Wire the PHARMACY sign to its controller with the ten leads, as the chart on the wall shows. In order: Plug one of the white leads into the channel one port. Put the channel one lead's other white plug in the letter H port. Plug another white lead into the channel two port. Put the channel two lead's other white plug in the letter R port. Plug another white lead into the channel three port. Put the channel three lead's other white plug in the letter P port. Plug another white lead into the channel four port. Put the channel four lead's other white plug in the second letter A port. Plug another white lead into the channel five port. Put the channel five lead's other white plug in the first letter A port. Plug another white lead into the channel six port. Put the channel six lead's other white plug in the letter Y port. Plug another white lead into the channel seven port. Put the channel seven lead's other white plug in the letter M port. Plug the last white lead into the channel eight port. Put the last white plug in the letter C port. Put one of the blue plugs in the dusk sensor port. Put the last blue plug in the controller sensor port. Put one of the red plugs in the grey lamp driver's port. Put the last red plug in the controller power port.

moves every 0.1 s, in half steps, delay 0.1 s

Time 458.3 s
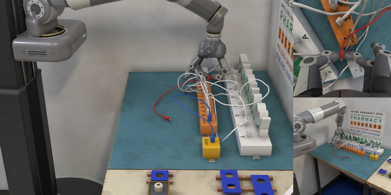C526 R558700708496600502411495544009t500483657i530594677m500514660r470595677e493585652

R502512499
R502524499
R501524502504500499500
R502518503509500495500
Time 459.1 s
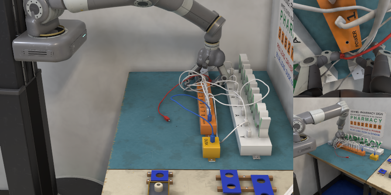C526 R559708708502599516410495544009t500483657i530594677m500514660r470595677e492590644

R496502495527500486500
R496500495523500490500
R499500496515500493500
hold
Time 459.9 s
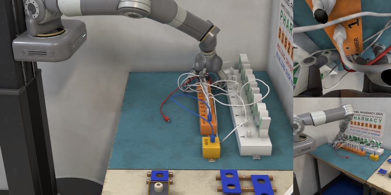C526 R559708708511593534410495543009t500483657i530594676m500514660r470595677e486595628

R506472511t500515491m500476484
R504448512t500516491i500501499m500475484r500501500
R499432511498500501500i500497501m500475484r500497501
R485428522491496505500
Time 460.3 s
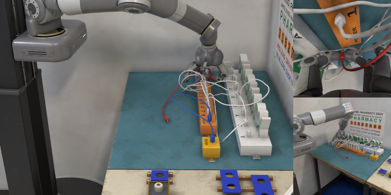C526 R559700710511593534410495543007t500484657i530599674m500513659r470599674e485592628

R469436542481490508500i500497502r500497501
R462462568475486510500e524456583
R463488585471486512500
R483508588474488513500
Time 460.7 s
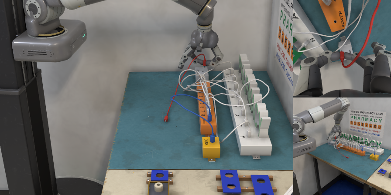C526 R553689720504598521407496537007t500484657i530596676m500513659r470596676e487579639

R504520579479490509500
R511530553488494504500
R511532524496498501500
R508520507
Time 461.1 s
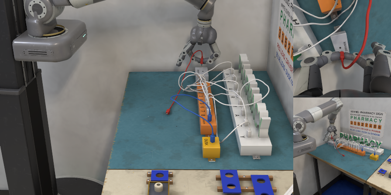C526 R553693734497600509405495532006t500484657i530595676m500513659r470596676e494583661

hold
hold
hold
R500508497506498498500
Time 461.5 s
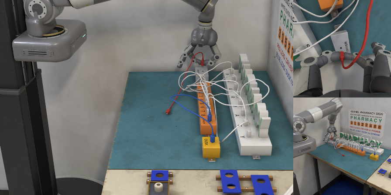C526 R554696735497600508405495532006t500484657i530595676m500513659r470596676e495585663

R502518496513498494500
R501520494512500496500
R500514497509500498500
R500512503
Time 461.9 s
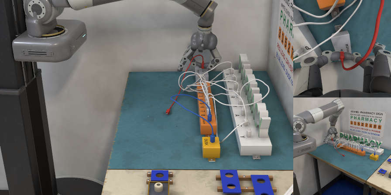C526 R554699734500599515405495531006t500484657i530595676m500513659r470596676e495587658

R500512500
R499508498
R499506498
hold
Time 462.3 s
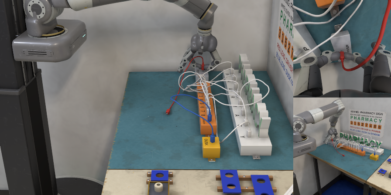C526 R554701735500599517405495530007t500484657i530595676m500513659r470596676e495588657

hold
R499512498
R499520498
R499524498
R499526498
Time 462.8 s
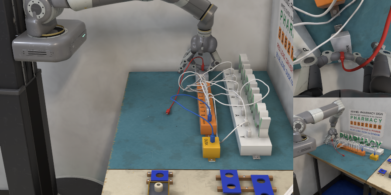C526 R554702734500599517405495530007t500484657i530595676m500514659r470596676e495589657

hold
R499512498
R499504498
R499496498e499500496
R499494498e499500496
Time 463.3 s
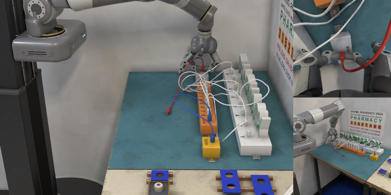C526 R554703734500599517405495530007t500484657i530595676m500514659r470596676e495589657

Re500502497
hold
hold
Rt500512493m500480489
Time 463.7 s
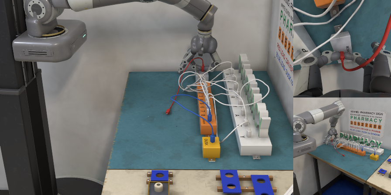C526 R554702734500599517405495530006t500484657i530595676m500513659r470596676e495590657

Rt500504498m500493497
Rt500499500m500501500
Rt500498500m500502500
Rt500497499m500502499
Rt500496499m500503499
R500500500t500494500i500514492m500505500r500514493
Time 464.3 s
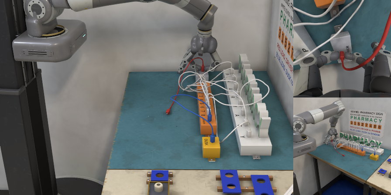C526 R554702734500599517405495530012t500481658i530595676m500516660r470596676e495590657

Rt500496500i500522487r500520488
Ri500523485r500519488
Ri500515489r500515489
Rt500500501i500509493r500510493
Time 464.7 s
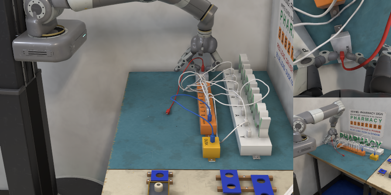C526 R554702734500599517405495530021t500477657i530615665m500521660r470613666e495590657

Ri500505496r500507494
Ri500503497
Rr500501499
Ri500503497r500503497
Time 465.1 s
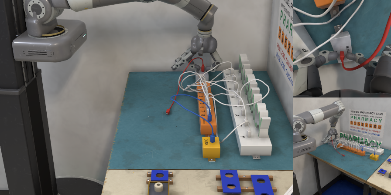C526 R554702734500599517405495530021t500476658i530624658m500521660r470623659e495590657

R500496500i500503497r500503497
R502472509i500503497r500505496
R505444516500500497500i500503497
R508422517496502485500i500503497r500505496
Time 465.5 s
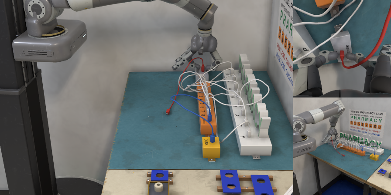C526 R554700735500599517405495530021t500477658i530620661m500521660r470620661e495588657

R509412511489504473500i500503497r500504497
R511406507486508463500r500502498e463390527
R511408504484508454500i500503497
R511408501483508450500i500503497
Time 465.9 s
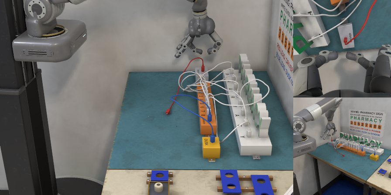C526 R557681738519598510407515534021t500477658i530618663m500521660r470625657e489569661

R510408497483508450500e436394561
R500418480485506458500e438414541
R485434458486506470500e442430517
R469470435492502493500i500506495
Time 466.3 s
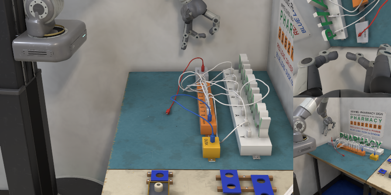C526 R559661736553585497421551534021t500477658i530616665m500521660r470623659e476546672

R454508419498498517500
R449526410501498527500
R447528410502498529500i500505496e479494428
R446526413504496528500i500505496e481502421
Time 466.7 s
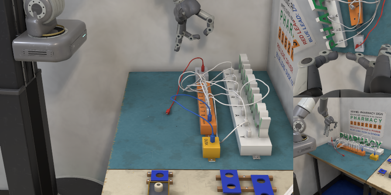C526 R550660719548587495418547533021t500477658i530618663m500521660r470623659e467538663

R446528413502496529500i500505496e482506420
R448528411502498529500i500504496e484512421
R449528413502498529500
R446530413504496528500
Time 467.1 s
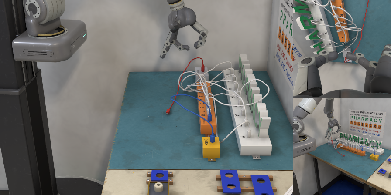C526 R539665702533594497411532532021t500477658i530622659m500521660r470623659e462538647

R447536414504496528500
R449542416503498526500e490534429
R452550420502498522500e491538433
R454556422502498519500
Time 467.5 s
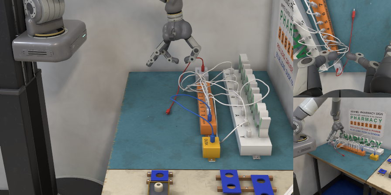C526 R527672683514599499406513530021t500477658i530624657m500521660r470623659e458543631

R453560425502498516500
R456564428501500514500
R461566434500500513500
R471570454e511548466
